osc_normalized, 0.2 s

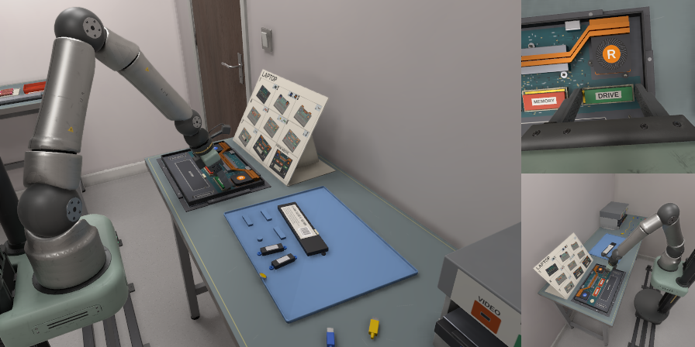R 485 247 34, 36 0 -93, 1 -100 0, 81. Base. Camera 166 -793 648, 35 80 -49, 90 -43 -5

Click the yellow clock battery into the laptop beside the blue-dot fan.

[-0.002, -0.012, 0.057, 0.000, 0.000, 0.000, -0.47, 0.000, 0.000, 0.000]
